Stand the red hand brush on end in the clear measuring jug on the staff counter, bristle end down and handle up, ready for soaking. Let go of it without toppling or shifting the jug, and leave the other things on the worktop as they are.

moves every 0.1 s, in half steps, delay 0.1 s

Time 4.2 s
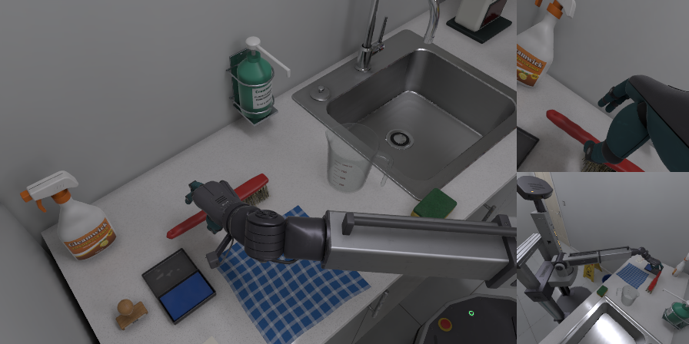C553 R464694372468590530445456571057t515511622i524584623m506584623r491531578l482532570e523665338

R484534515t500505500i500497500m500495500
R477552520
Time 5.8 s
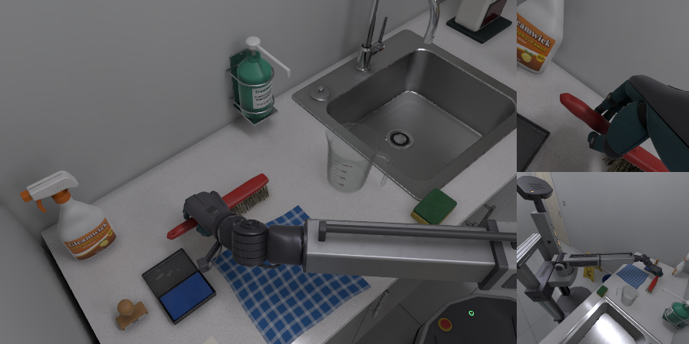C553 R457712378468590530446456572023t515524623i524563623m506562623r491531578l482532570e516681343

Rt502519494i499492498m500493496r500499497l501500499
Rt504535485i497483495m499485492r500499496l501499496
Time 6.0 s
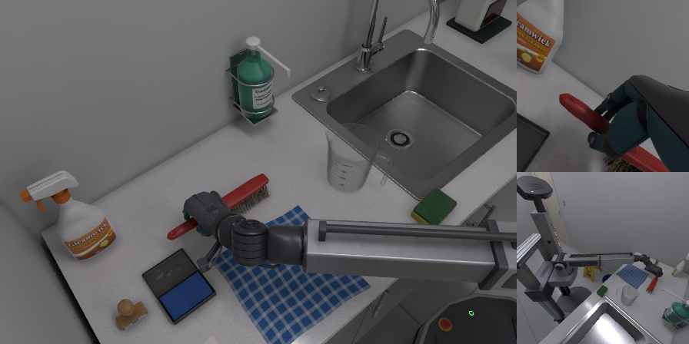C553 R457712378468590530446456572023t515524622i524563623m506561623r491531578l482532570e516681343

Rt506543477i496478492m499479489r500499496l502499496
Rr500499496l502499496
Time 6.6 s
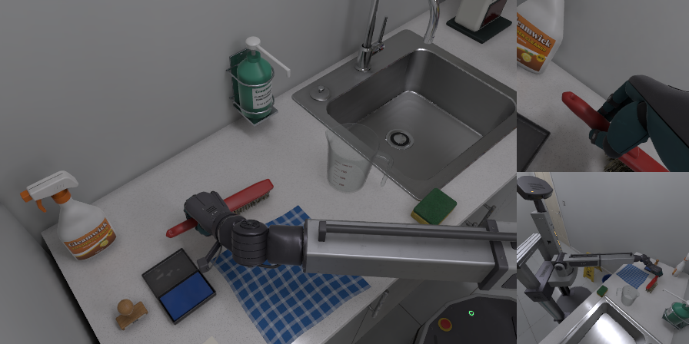C553 R457712378468590530445456571016t515528622i519560622m504558622r492530572l484531563e516681343

hold
R501492504498502502500t504538479i502480493m500483491r500499496l500500498
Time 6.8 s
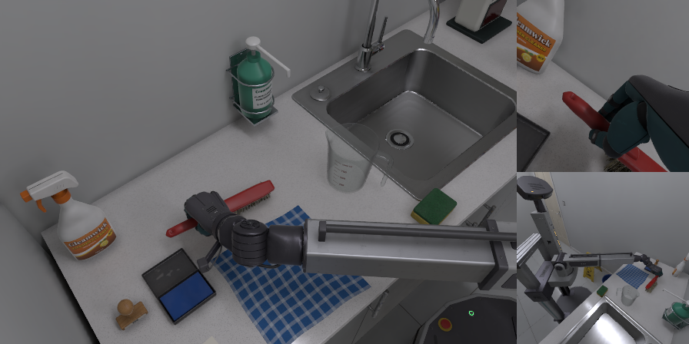C553 R457712378468590530445456571016t516528622i517559622m506558622r492529570l484530560e516681343

R503480506495502509500t503537481i503482494m499485492r500499496l500501498
R508462511491502518500t502536482i503483494r500500496
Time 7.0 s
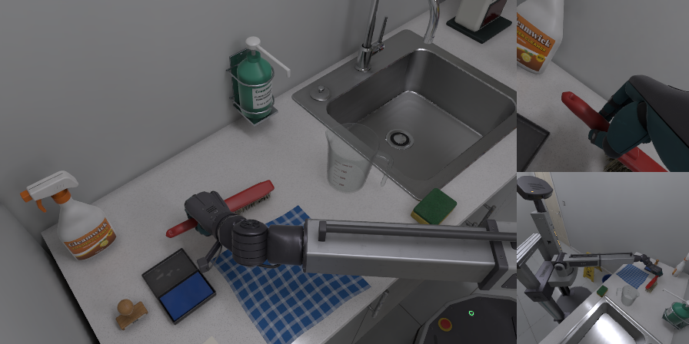C553 R457711378467589530447456572016t516528622i519559622m507558622r492528568l483530559e517680344

R513446518486504527500t500535483i501484495m498486493r500500496l500501498
R519438525483508533500t500534484i500485495
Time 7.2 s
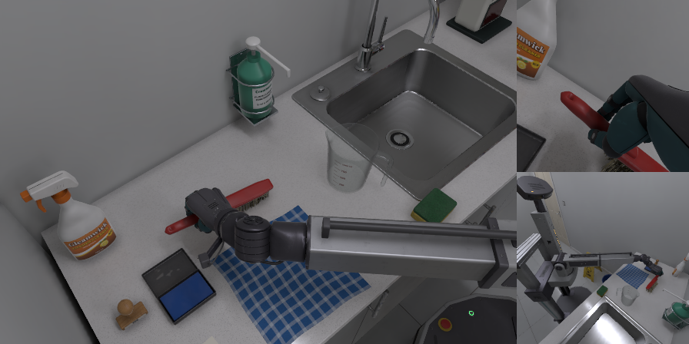C553 R458707379460588527451455574016t517528622i522559622m508558622r492528566l483531557e520676346

R521440531482510536500i499486496r500500497
R524442532484512535500t501533484i499487496
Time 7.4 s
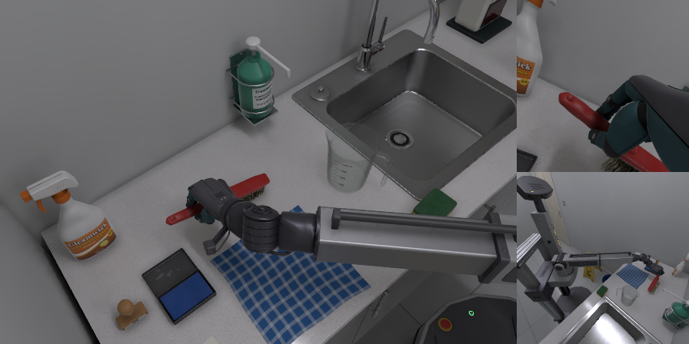C553 R460700382450584523459454579016t515528622i522558622m509559622r492528565l483531556e525673349

R526446532485512533500
R530452535487514533500i498489496l501500501
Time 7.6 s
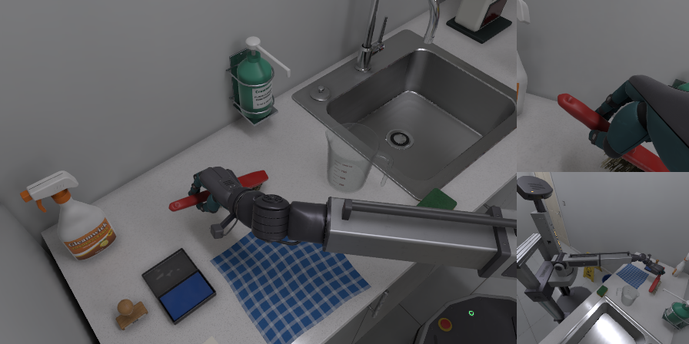C553 R462694385440578520469455583016t515527622i523558622m509559622r492528564l483531556e529671351

R533456537487516533500
R534460535487516533500
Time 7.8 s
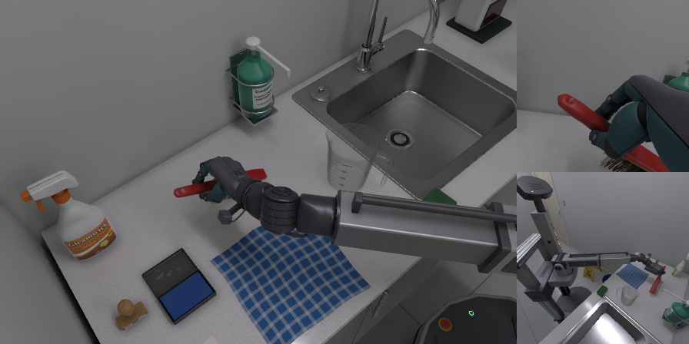C553 R465689389432571519478456587016t514527622i523558622m509559622r492528564l483531556e533670353

R538464534490518534500
R540470534492520534500
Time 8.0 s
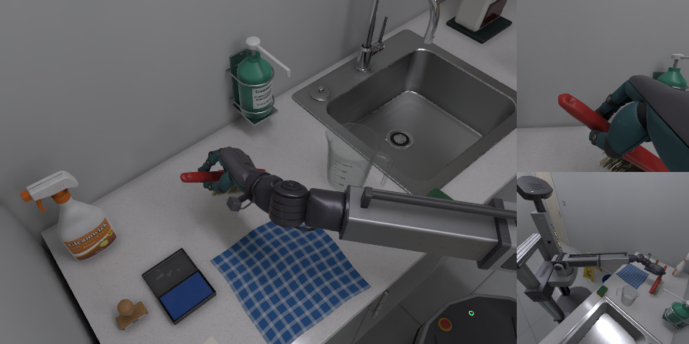C553 R469684392425563520489458590016t514527622i523558622m509559622r492528564l483531556e537669355

R544474533493520532500
R545474529493520532500t503533485i499490497m496484492
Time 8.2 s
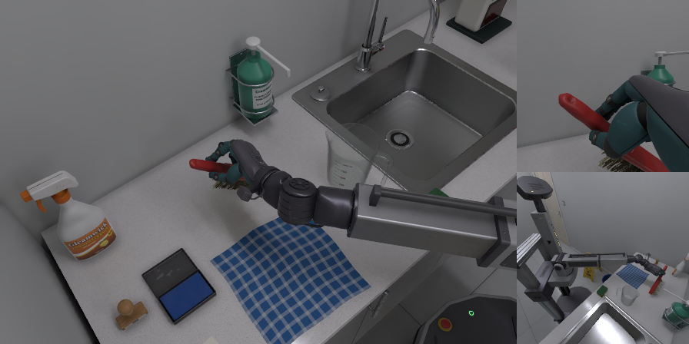C553 R473681396419554524501461592016t514527622i523558622m509559622r492528564l483531556e540670355

R547474526495522531500
R548468522495524531500
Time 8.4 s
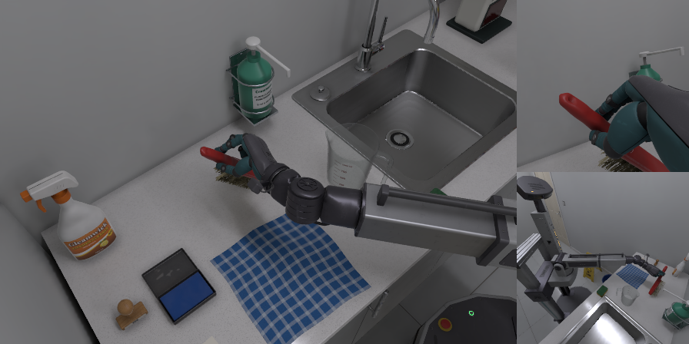C553 R478678399415545529512464592016t514527622i524558622m506559622r492528564l483531556e544671355

R552458520495526531500t504533485m500486493
R557442515497526529500m501488494
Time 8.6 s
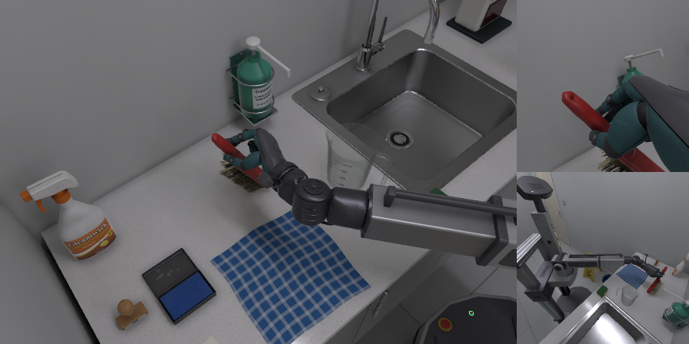C553 R483674402414536535524468592016t514527622i524559622m504558622r492528564l483531556e546670354

R563426512496526527500
R568418509498526523500
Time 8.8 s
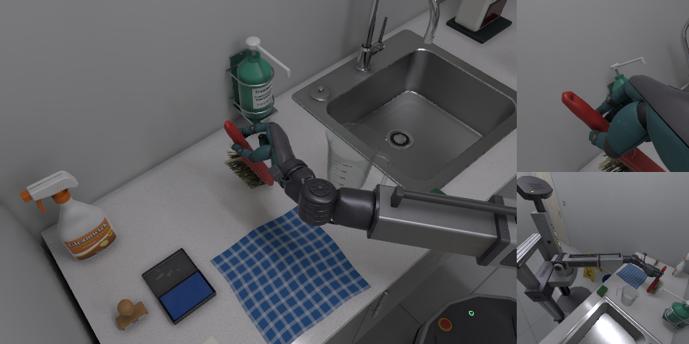C553 R490667403414527543536472589016t514527622i524559622m504558622r492528564l483531556e549666353

R574416506497526521500
R578420503497526519500
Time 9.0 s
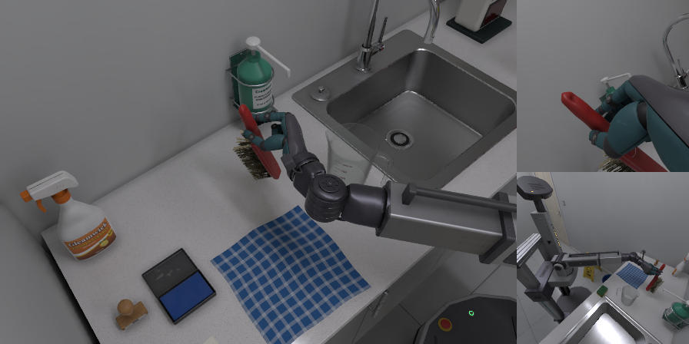C553 R497658404416521551546477586016t514527622i524559622m504558622r492528564l483531556e553660351

R582422502499524518500
R584428502499524516500
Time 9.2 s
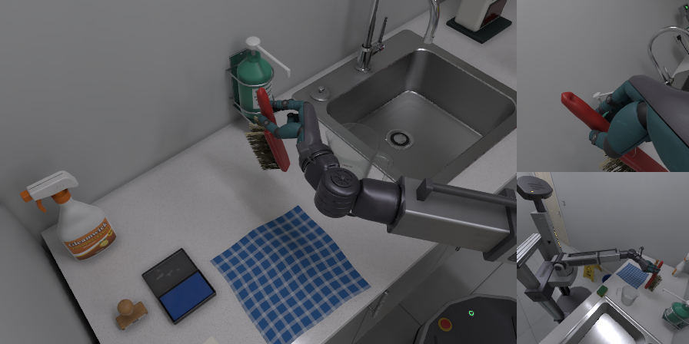C553 R506650405420515558555481581016t514527622i524559622m504558622r492528564l483531556e557655349

R588434503498524514500
R592440505500524514500
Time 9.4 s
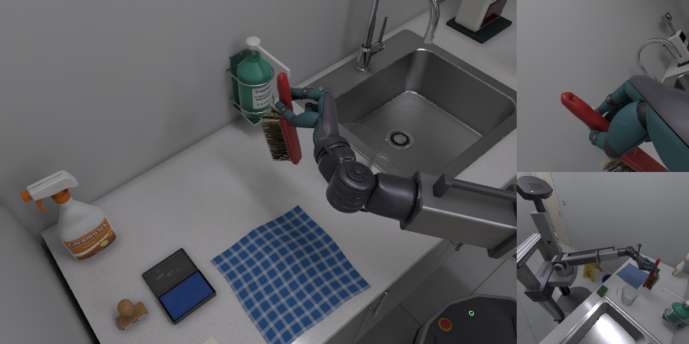C553 R516642405424511564563485577016t514527622i524559622m504559622r492528564l483531556e562649348

R596446506500524514500
R599456507500524512500
